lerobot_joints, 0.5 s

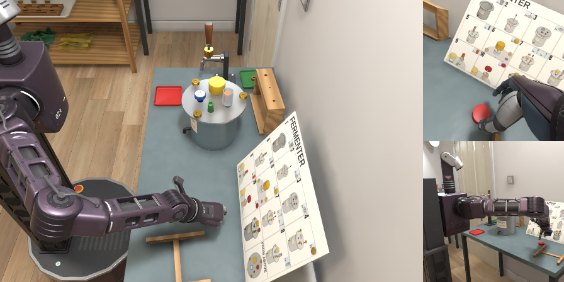R joints 94 58 -122 88 -97 22 -137, 571 -262 807, 0 31 -95, 100 0 0, 35, tips 13 7 105, 13 72 105, 5 37 63, -8 34 56, -18 33 50. Torso joints 584. Base. Camera 557 -760 1722, 1 65 -76, 100 -1 1
{"j1.pos": 94.4, "j2.pos": 57.9, "j3.pos": -121.9, "j4.pos": 87.8, "j5.pos": -97.3, "j6.pos": 21.8, "j7.pos": -136.7, "grip.pos": 43, "thumb_x.pos": 12.7, "thumb_y.pos": 6.8, "thumb_z.pos": 104.7, "index_x.pos": 12.7, "index_y.pos": 72.0, "index_z.pos": 105.3, "middle_x.pos": 5.2, "middle_y.pos": 36.6, "middle_z.pos": 62.9, "ring_x.pos": -8.0, "ring_y.pos": 34.0, "ring_z.pos": 55.7, "little_x.pos": -18.3, "little_y.pos": 32.7, "little_z.pos": 50.1, "t1.pos": 584.0, "forward.pos": 0.0, "left.pos": 0.0, "turn_left.pos": 0.0}

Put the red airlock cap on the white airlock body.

{"j1.pos": 88.3, "j2.pos": 54.9, "j3.pos": -121.9, "j4.pos": 83.8, "j5.pos": -100.2, "j6.pos": 16.8, "j7.pos": -134.8, "grip.pos": 44, "thumb_x.pos": 12.7, "thumb_y.pos": 6.7, "thumb_z.pos": 104.7, "index_x.pos": 12.7, "index_y.pos": 72.2, "index_z.pos": 105.3, "middle_x.pos": 5.2, "middle_y.pos": 35.8, "middle_z.pos": 62.5, "ring_x.pos": -8.0, "ring_y.pos": 34.0, "ring_z.pos": 56.2, "little_x.pos": -18.0, "little_y.pos": 33.5, "little_z.pos": 50.1, "t1.pos": 584.0, "forward.pos": 0.0, "left.pos": 0.0, "turn_left.pos": 0.0}
